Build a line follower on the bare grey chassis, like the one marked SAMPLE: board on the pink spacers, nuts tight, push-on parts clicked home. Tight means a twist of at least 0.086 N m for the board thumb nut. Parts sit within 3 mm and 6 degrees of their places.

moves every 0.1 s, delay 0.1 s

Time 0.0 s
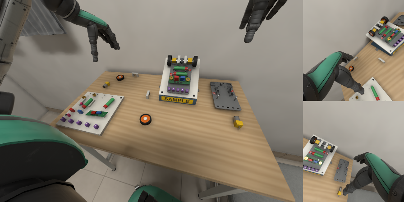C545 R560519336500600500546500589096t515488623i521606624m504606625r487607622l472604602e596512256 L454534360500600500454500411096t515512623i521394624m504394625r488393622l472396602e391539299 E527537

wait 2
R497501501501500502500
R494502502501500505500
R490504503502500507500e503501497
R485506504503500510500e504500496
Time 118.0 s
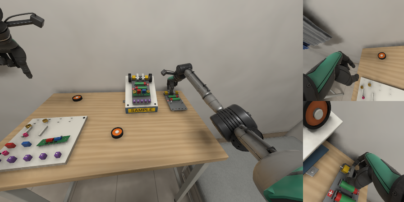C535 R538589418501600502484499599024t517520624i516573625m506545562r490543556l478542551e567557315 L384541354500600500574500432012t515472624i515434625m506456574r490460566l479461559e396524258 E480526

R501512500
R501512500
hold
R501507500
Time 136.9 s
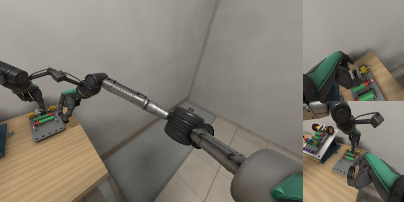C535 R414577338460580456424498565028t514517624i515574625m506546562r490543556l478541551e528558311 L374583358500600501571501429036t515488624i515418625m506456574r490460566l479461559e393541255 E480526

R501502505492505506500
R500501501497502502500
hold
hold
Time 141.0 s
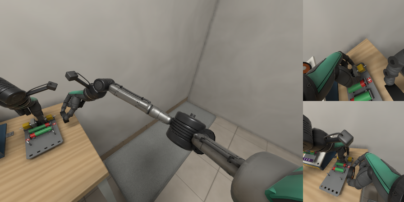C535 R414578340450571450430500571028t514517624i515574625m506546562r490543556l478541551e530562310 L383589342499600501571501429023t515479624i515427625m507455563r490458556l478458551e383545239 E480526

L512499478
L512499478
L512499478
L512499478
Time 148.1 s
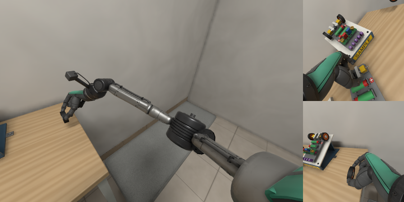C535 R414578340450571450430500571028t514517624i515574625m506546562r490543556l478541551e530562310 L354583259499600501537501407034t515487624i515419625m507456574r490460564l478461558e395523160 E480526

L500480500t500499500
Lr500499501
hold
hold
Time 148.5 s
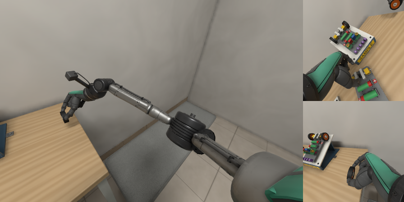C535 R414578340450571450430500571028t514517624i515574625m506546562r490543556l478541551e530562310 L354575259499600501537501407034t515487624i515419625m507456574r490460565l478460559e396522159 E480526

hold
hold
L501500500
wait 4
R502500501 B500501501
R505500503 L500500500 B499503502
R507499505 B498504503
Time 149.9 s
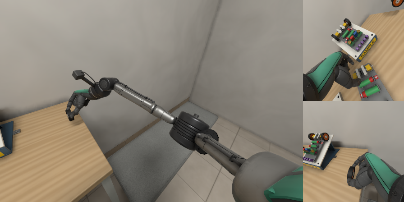C535 R418578343449571451430500572028t514517624i515574625m506546562r490543556l478541551e533563311 L354575259499600501537501407034t515487624i515419625m507456574r490460566l478460559e396522160 E480526

R516499511500501500500 L500500499 B496510508
R519500512499502500500 B496511509
R521500514 B496513510
R521500515500502500500 B495514511
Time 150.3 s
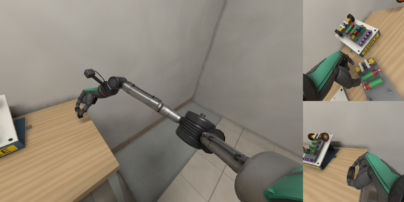C535 R424578348448571452432500574028t514517624i515574625m506546562r490543556l478541551e538563312 L354575259499600501537501407034t515487624i515419625m507456574r490460566l478460559e396522159 E480526

R522499515500502500500 B495514511
R524500516500502500500 B494514511
R526500516500502500500 B494515512
R527500516500503500500 B494516513
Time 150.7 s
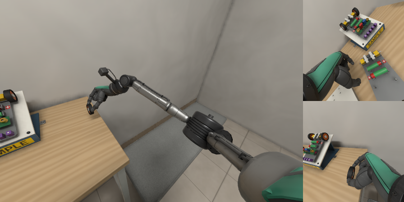C535 R435578355446571454435500576028t514517624i515574625m506546562r490543556l478541551e546564313 L354575259500600501537501407034t515487624i515419625m507456574r490460566l478460559e396522160 E480526

R526499516500503500500 B495516513
R526500517500502500500 B494516513
R527500517500502500500e518497501 B494517513
R528500515500502500500 B494517512
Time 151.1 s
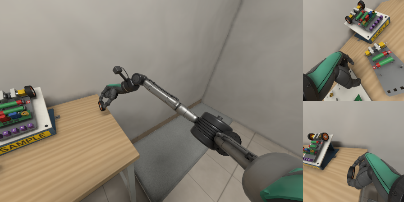C535 R447578362445571456438500578028t514517624i515574625m506546562r490543556l478541551e553565313 L354575259500600501537501407034t515487624i515419625m507456574r490460566l478460559e396522160 E480526

R527498515500503500500 B494516512
R526500514 B494515512
R526499514500502500500 B495515512
R525500514500502499500 B495515512
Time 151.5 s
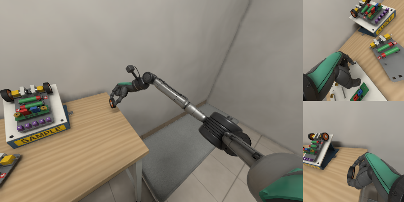C535 R456578368443571458440500580028t514517624i515574625m506546562r490543556l478541551e559564313 L354575259500600501537501407034t515487624i515419625m507456574r490460566l478460559e396522159 E480526

R524500513500503499500 B495514511
R522500511 B495513510
R521500510500502500500 B495512509
R520500510 B496511509
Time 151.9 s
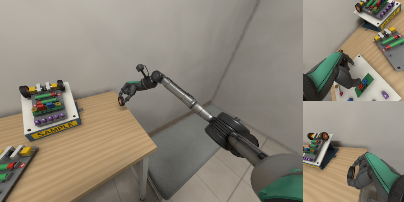C535 R467578374442571460443500582028t514517624i515574625m506546562r490543556l478541551e565564313 L354575259500600501537501407034t515487624i515419625m507456574r490460566l478460559e396522160 E480526

R518499509500502500500 B497510508
R515500508 B497509507
R513500506500501500500 B497507506
R511499505 B497506505
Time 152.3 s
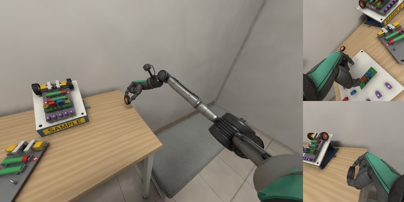C535 R474578378441571461445500584028t514517624i515574625m506546562r490543556l478541551e568564312 L354575259500600501537501407034t515487624i515419625m507456574r490460566l478460559e396522160 E480526

R509499504500501501500 B498505504
R507500503 B499504503
hold
hold
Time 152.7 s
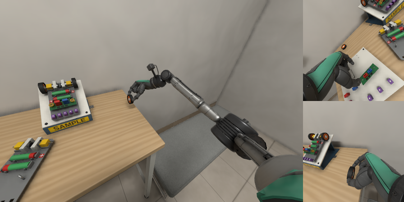C535 R478578379440571462446500584028t514517624i515574625m506546562r490543556l478541551e570564311 L354575259500600501537501407034t515487624i515419625m507456574r490460566l478460559e396522159 E480526

Rt502511499
hold
hold
hold
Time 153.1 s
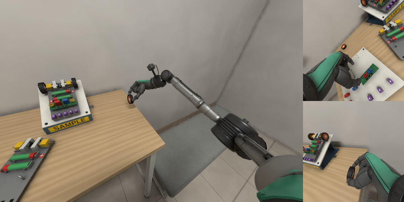C535 R478578379440571462446500584028t515517625i515573625m506546562r490543556l478541551e569564311 L354575259499600501537501407034t515487624i515419625m507456574r490460566l478460559e396522159 E480526

E503501
Rt500512498 E519502
E547505
E581508
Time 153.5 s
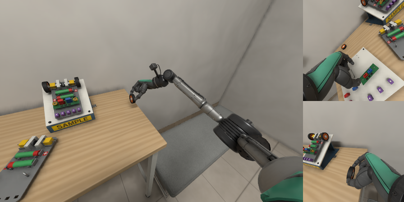C536 R483578380439571464449500586028t515517625i515573625m506546562r490543556l478541551e572564309 L355575265500600501533501406034t515487624i515419625m507456574r490460566l478460559e393522163 E482526

E612512
E636514
E650515
E654516
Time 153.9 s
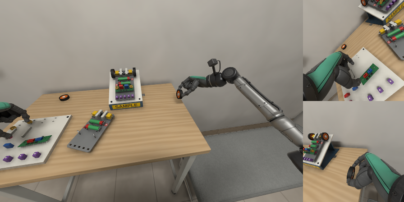C538 R540577376430571489485500599028t515517624i515573625m506546562r490543556l478541551e596563277 L378574316500600501496501400034t515487624i515419625m507456574r490460566l478460559e376521208 E504529

E645515
E625513
E596510
E561506
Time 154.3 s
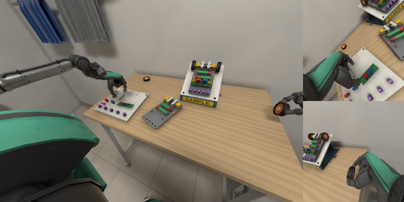C539 R621577320439571535550500587028t515517624i515573625m506546562r490543556l478541551e603562207 L458574375500600501435501424034t515487624i515419625m507456574r490460566l478460559e388521291 E543532

hold
hold
hold
hold
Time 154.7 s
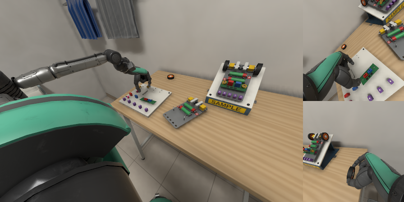C539 R633577301445571544562500578028t515517624i515573625m506546562r490543556l478541551e599562192 L480574379501600501424501435034t515487624i515419625m507456574r490460566l478460559e399521307 E552533

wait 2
L509500512503504502500t500501500
L519500524507508504500i500499500
L527502533509511505500
L529502537511512506500t500502500i500498500
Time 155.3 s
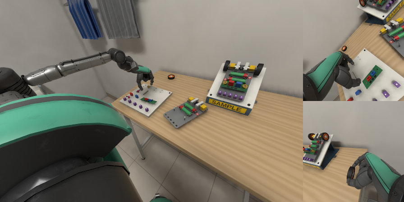C539 R634577300445571545563500578028t515517624i515573625m506546562r490543556l478541551e599562192 L484574385498600505420502440034t515487624i515419625m507456574r490460566l478460559e402523313 E552533

L529501537512513506500
L527501535512513506500t500502500i500498500
L526501534512513506500i500499500
L525501533512513506500t500502500i500499500
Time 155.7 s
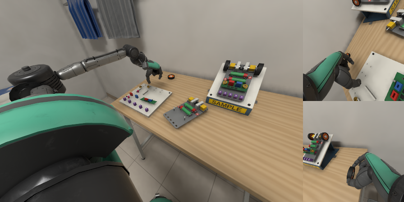C539 R633577300445571544563500578028t515517624i515573625m506546562r490543556l478541551e598562192 L494575398493598519411502454037t515489624i515417625m507456574r490460566l478460559e413528327 E552533

L524501531513512505500i500499500
L522501529513512504500t500502500i500498500
L520501527513513503500
L519501526513513502500t500502500i500498500
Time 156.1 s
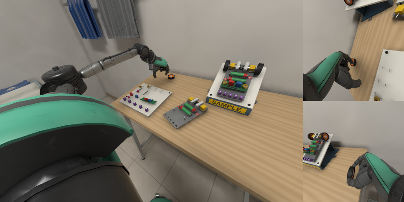C539 R633577300445571544563500578028t515517624i515573625m506546562r490543556l478541551e598562192 L506575414491592539404501473040t515491624i515416625m507456574r490460566l478460559e424533336 E552533

L518502525514513501500t500501500i500499500
L518502526514513501500t500502500i500499500
L520502528513513501500t500501500i500499500
L521504529513512501500t500501500i500498500
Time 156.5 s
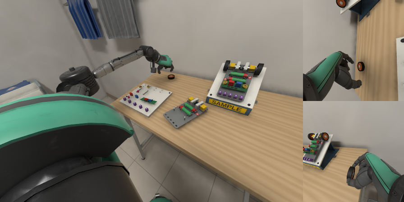C539 R633577300445571545563500578028t515517624i515573625m506546562r490543556l478541551e598562192 L514576426498583556400502493042t515492625i515414625m507456574r490460566l478460559e432537340 E552533

L519509527512511500500t500501500e526508508
L515515522511510500500
L510521515507506500500
L505526508
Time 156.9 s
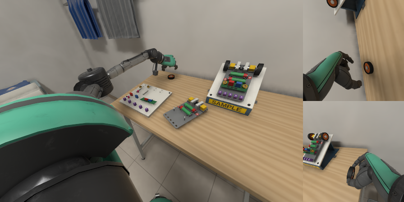C539 R633577300445571545563500578028t515517624i515573625m506546562r490543556l478541551e598562192 L523579438508572569400501510044t515493625i515413625m507456574r490460566l478460559e444541344 E552533

L502517503
L501506501
hold
hold
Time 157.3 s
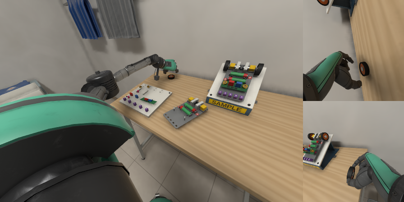C539 R633577300445571544563500578028t515517624i515573625m506546562r490543556l478541551e598562192 L525586440509571570401501511044t515494625i515412625m507456574r490460566l478460559e447544344 E552533

Rt499512498i502487497
hold
L499503499
L500509498500501501500
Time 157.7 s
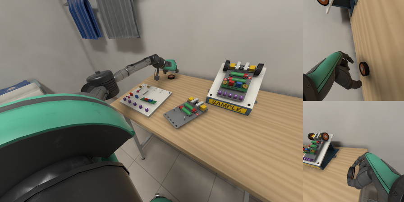C539 R633577300445571545563500578028t513517624i515573625m506546562r490543556l478541551e598562192 L525586440509571570401501511044t515494625i515412625m507456574r490460566l478460559e447544344 E552533

Rt502516498i501486497 L500513498
Rt503518497i502484496 L500514498
Rt503521496i502482495 L500512499
Rt502513498i501489498 L500511499
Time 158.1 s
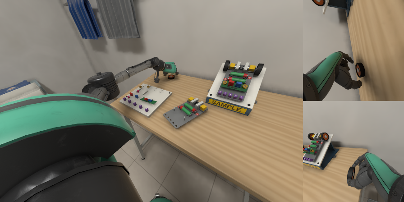C539 R633577300445571545563500578028t513517624i515572625m506546562r490543556l478541551e598562192 L525590439509571570401500512044t515494625i515412625m507456574r490460566l478460559e448546344 E552533

L500508499
hold
L500500500
L499500500t500498500i500502500
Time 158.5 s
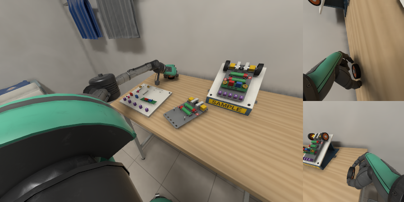C539 R633577300445571544563500578028t514517624i515573625m506546562r490543556l478541551e598562192 L525595439509571570401500512044t515494625i515412625m507456574r490460566l478460559e448547344 E552533

Lt500496500i500505500
hold
Lt500497500i500505500
Lt500497500i500505500
Lt500497500i500505500
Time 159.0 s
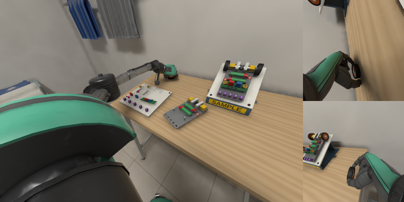C539 R633577300445571545563500578028t514517624i515573625m506546562r490543556l478541551e598562192 L525595439509571570401500512038t515490625i515418625m507456574r490460566l478460559e448547344 E552533

Lt500497500i500505500
Lt500497500i500505500
Lt500496500i500505500
hold
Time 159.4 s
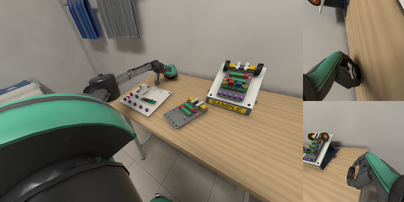C539 R633577300445571545563500578028t514517624i515573625m506546562r490543556l478541551e598562192 L525595439509571570401500512033t515487625i515423626m507456574r490460566l478460559e448547344 E552533

Lt501487499i502513498m500500498r500500498l501500498
Lt502478496i503521495m500500497r500500497
Lt502475495i503524494m500500497l501500497
Lt502473494i503525493m500500497r500500497
Li502525493m500500497r500500497l500500498
Lm500500497l500500498
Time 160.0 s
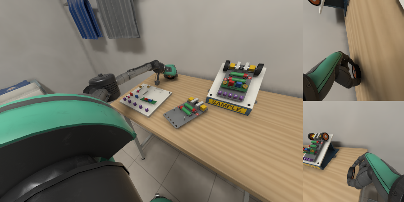C539 R633577300445571545563500578028t514517624i515573625m506546562r490543556l478541551e598562192 L525595439509571570401500512029t515485624i516425625m507456570r490460563l479460556e448547344 E552533

Lm500500497r500500497l500500498
R497499501 L500497500
R485499506500502500500 L500484500m500500497r500499497l500499498
R471499513500504500500 L500470499
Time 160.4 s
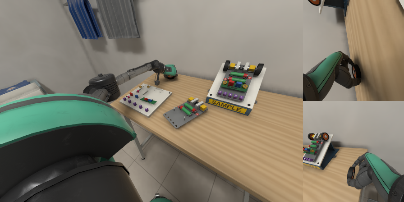C539 R633577301445571545563500578028t514517624i515573625m506546562r490543556l478541551e598562192 L525594439509571570401500512029t515485624i514425625m507456567r491460559l479460554e448547344 E552533

R459498518500505500500 L501460495
R452497521500506500500 L501459491499500500500m500499498r499499499l500499498
R449497523500506500500t503514498i502487497 L502469489494498500500
R449497523501506500500t503517498i502485497 L503481487488496499500
